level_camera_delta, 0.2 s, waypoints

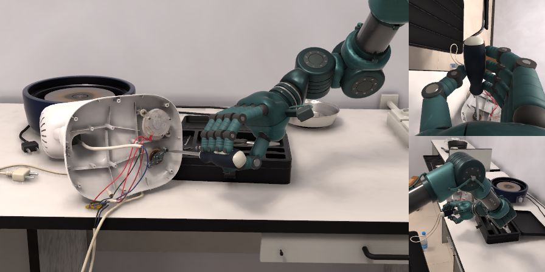R 41 385 1021, -68 43 -60, -49 -87 -8, 24, tips 0 -24 145, 35 18 146, 12 19 146, -12 17 146, -35 15 146. Camera 510, 1 33 94, 100 -2 0

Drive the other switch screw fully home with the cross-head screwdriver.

R500499498502499497485t500528489i500488496m500487496r500490496l500488496
